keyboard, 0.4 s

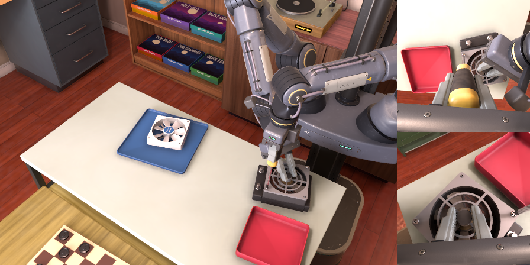R 269 880 682, 32 77 -55, -87 0 -50, 24. L 202 734 642, 0 100 0, 54 0 84, 31. Base. Camera 963, 0 72 70, 100 0 0

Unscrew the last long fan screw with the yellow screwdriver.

R> x14 L> a1 s1 e46 x14
